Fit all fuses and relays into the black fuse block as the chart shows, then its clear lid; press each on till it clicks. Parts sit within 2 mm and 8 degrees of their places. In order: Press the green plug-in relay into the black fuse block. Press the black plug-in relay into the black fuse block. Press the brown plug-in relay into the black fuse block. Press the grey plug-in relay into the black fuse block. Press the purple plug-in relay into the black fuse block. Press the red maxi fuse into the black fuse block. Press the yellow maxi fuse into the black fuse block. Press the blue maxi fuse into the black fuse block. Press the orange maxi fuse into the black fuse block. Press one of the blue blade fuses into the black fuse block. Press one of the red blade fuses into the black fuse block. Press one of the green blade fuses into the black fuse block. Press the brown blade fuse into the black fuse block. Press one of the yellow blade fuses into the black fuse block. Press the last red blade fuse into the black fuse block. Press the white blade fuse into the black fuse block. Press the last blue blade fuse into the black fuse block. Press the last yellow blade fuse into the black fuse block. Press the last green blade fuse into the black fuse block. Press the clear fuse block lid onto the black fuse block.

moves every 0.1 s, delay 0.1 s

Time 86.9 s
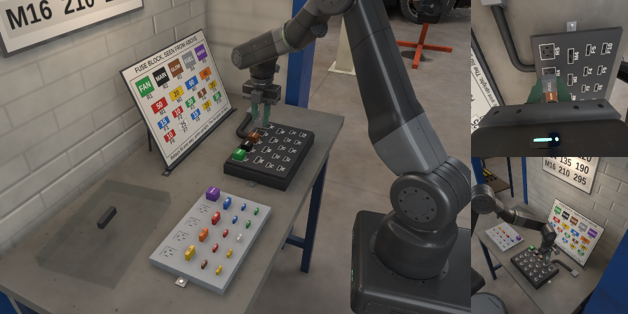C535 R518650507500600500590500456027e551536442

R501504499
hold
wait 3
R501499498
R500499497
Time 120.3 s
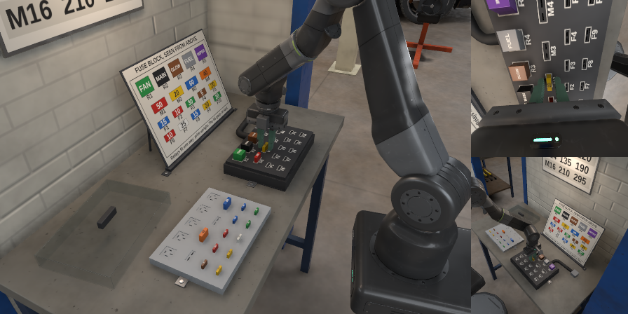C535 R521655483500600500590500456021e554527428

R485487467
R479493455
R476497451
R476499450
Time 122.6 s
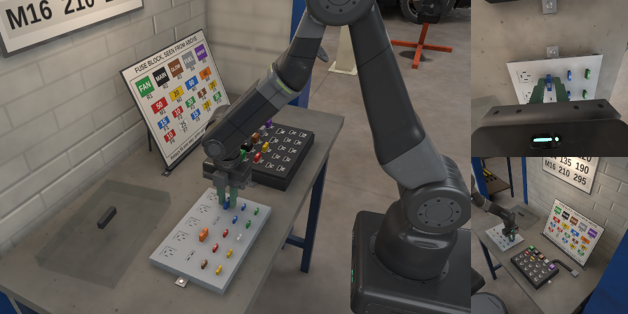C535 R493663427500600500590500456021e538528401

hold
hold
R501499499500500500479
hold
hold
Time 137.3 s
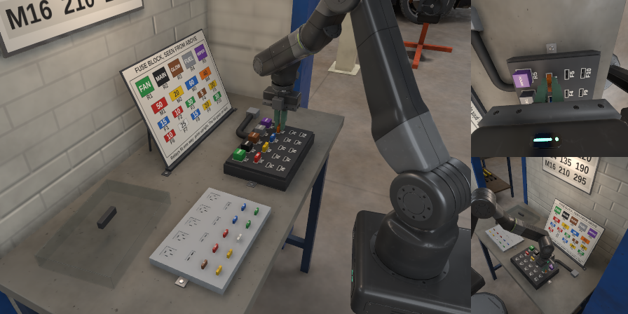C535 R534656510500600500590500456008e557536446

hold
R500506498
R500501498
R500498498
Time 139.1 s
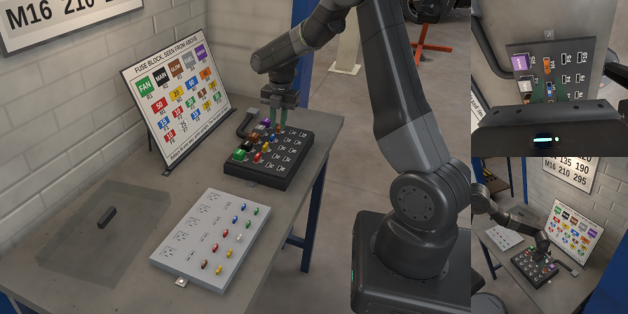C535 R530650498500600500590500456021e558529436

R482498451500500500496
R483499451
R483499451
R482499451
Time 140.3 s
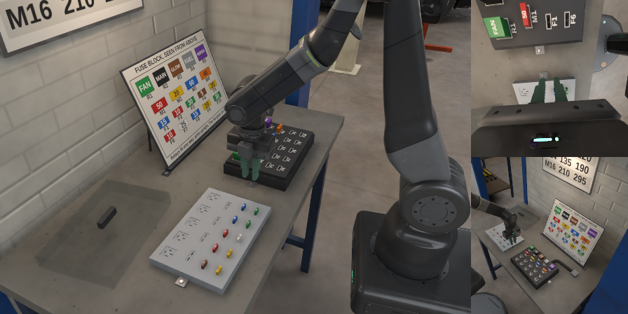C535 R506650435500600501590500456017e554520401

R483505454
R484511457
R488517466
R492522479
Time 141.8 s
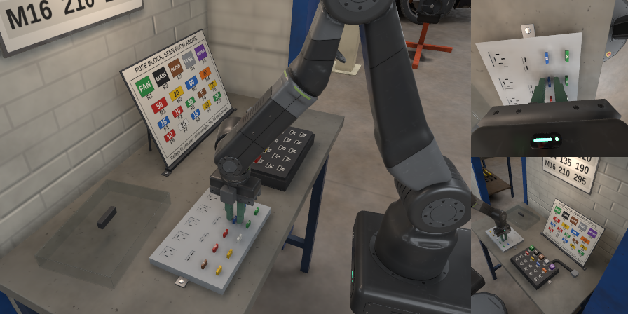C535 R498663414500600500590500456017e541525393

hold
R501500500500500500483
hold
hold
R501499500
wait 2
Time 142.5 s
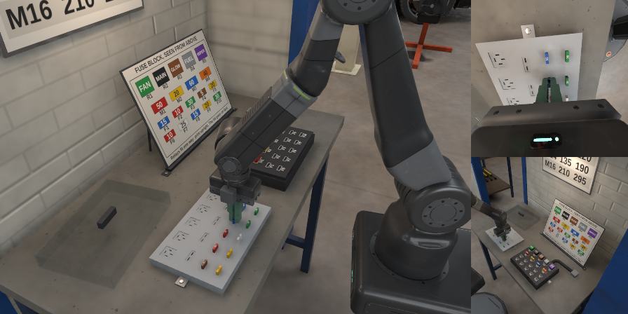C535 R498663414500600500590500456004e541525393

R501495500
R501487500
R503479504
R506475511
R511477522
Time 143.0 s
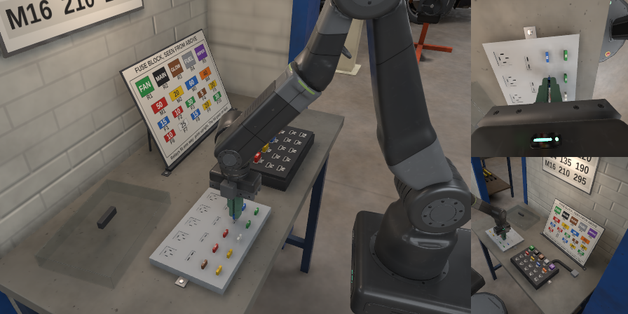C535 R499657415500600500590500456004e549521394

R517483535
R522490543
R523495546
R523498546
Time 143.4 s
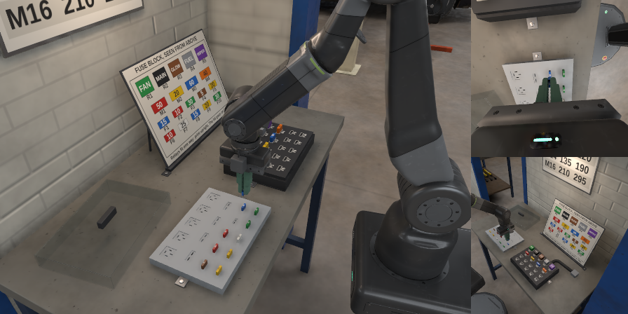C535 R506650431500600499590500456004e555519401

R523500546
R522501545
R521501542
R519502537
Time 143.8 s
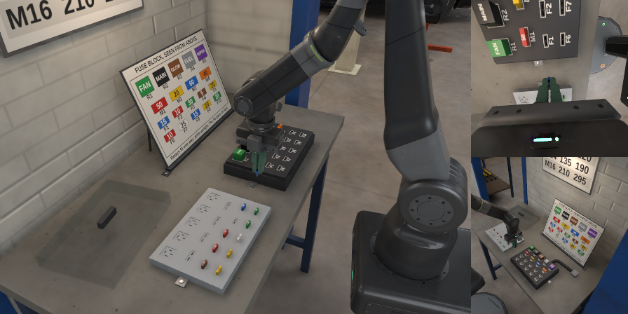C535 R516650451500600499590500456004e557520411

R516504530
R511506522
R507509512
R503508505
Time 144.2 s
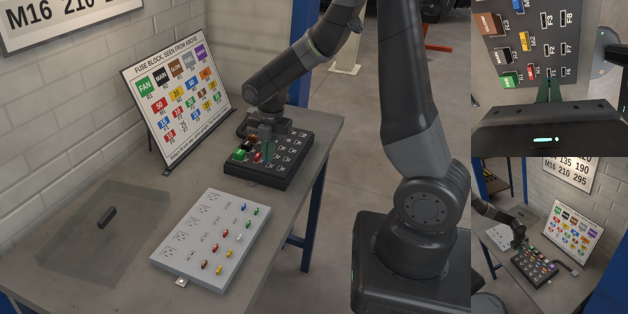C535 R522652463500600499590500456004e556522417

hold
hold
hold
hold
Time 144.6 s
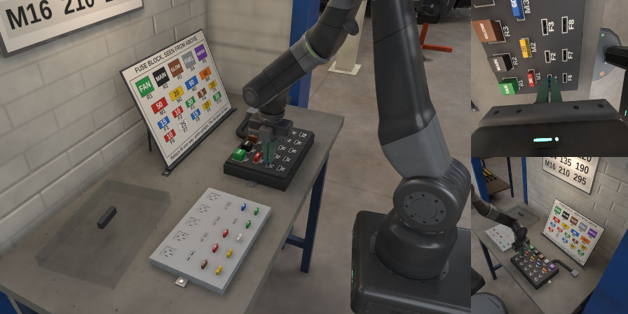C535 R522654464500600500590500456004e556523418

hold
R501499498
hold
hold
R500500499
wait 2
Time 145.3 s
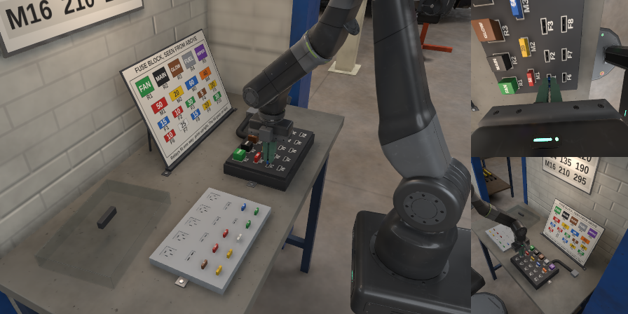C535 R522654463500600500590500456004e556523418

R501502500
R501504500
R500506499
R500508499
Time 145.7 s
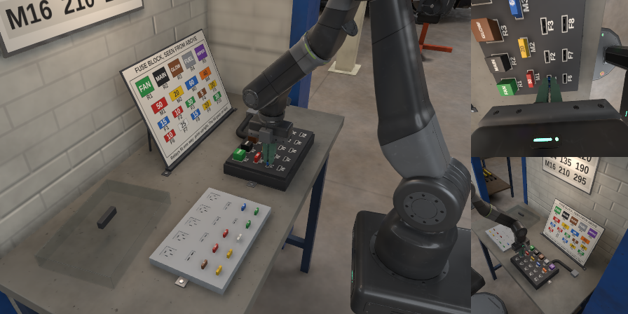C535 R522656464500600500590500456004e555523418

R500510499
R501513499
hold
hold
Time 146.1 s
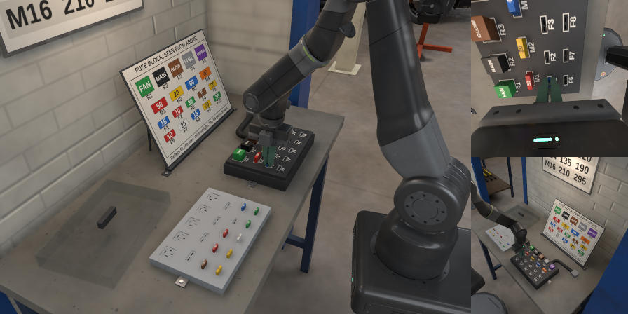C535 R522657464499600500590501456004e554524419

R501504499
R501499499
R501498499
hold
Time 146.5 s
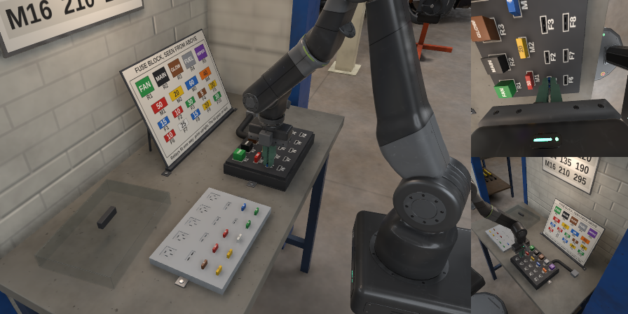C535 R522657464500600500590500456004e554524419

hold
R501498499500500500513
hold
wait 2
R498495496
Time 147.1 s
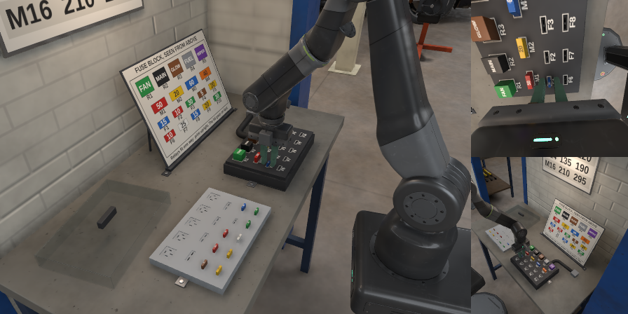C535 R522657463500600500590500456017e554524419

R495489490
R490487478
R484491463
R479495453
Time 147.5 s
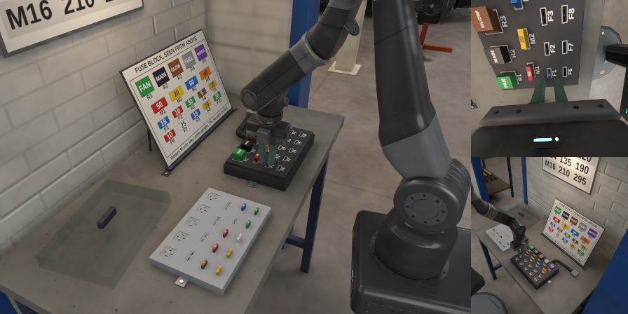C535 R518653457500600500590500456017e556521412

R477498450
R476499450
R476499450
R476500449
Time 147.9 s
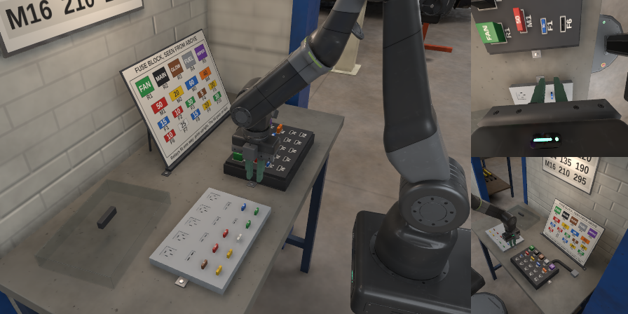C535 R508652435500600500590500456017e553520401

R476501449
R477503451
R478506453
R481512460
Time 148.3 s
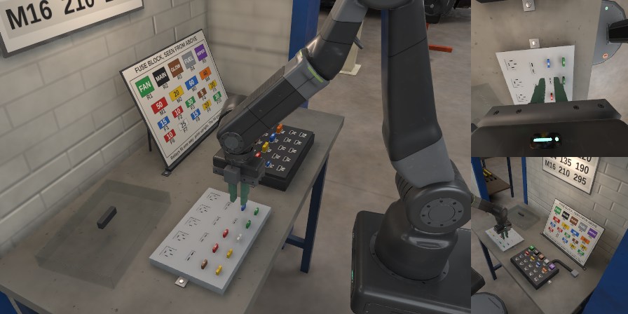C535 R497654411500600501590500456017e549521391

R486518471
R492520483
R497518493
R500513499
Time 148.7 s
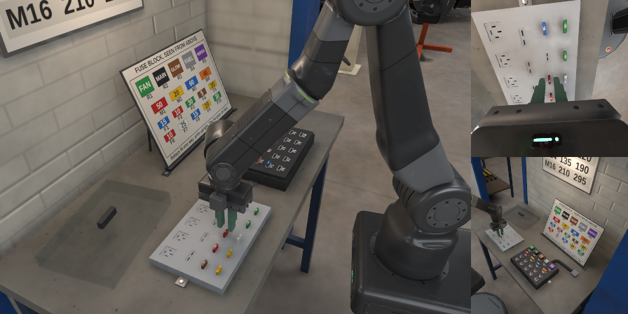C535 R493661403500600500590500456017e541525387

hold
hold
R501499500
hold
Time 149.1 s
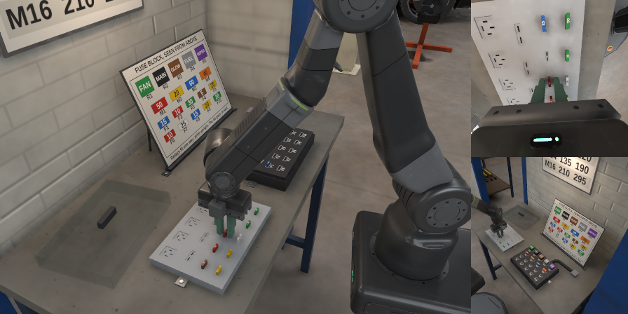C535 R493663403500600500590500456017e539526387

hold
hold
R501499501
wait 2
R501500500
hold
R501500500500500500483
hold
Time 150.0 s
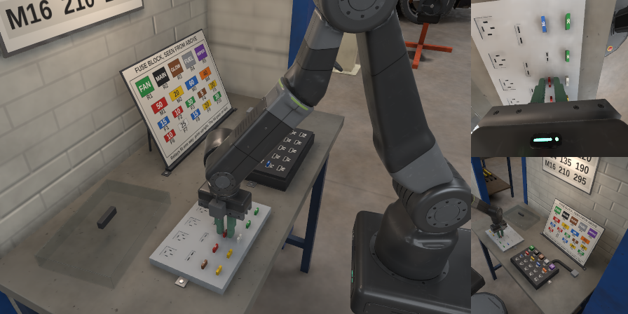C535 R493663403500600500590500456017e539526387

R501499500
hold
R501498500
R501491500
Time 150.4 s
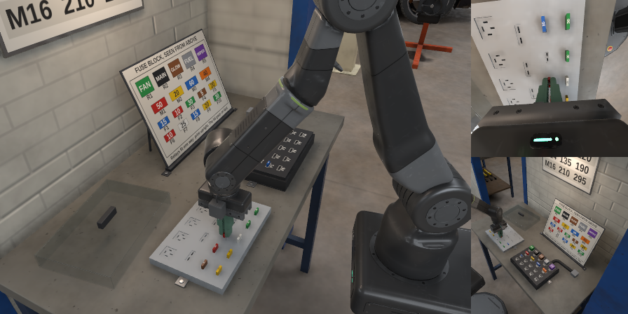C535 R493663403500600500590500456004e540526387

R502482501
R505475507
R508473516
R515477529
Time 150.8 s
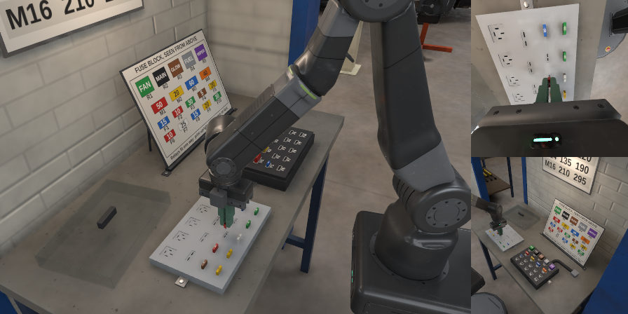C535 R495652408500600500590500456004e548521389

R521484541
R524492546
R524497547
R524499548
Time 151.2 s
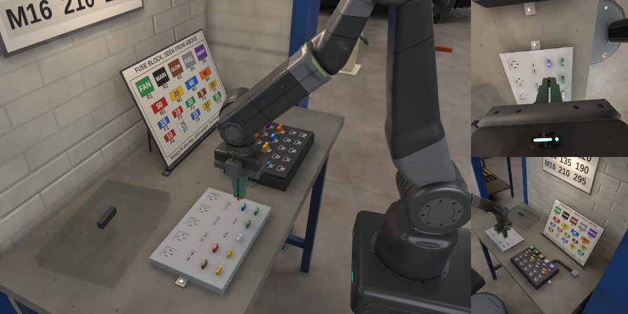C535 R504649425500600499590500456004e555519397

R524500548
R524500548
R524500548
R524500548
